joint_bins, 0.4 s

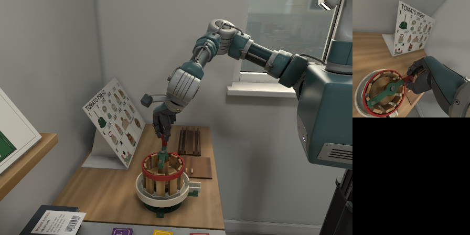R joints 111 14 -110 104 81 -97 130, 506 5 219, -4 -2 -100, 71 -71 -2, 17, tips 15 31 124, 24 61 125, 6 65 126, -10 43 56, -22 42 51. Torso joints 698. Base. Camera 292 682 609, 23 -88 -42, -97 -26 2

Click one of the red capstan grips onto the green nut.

133 130 132 134 128 126 133 66 128 123 128 128 132 128 128 132 129 128 128 128 128 128 128 128 128 128 128
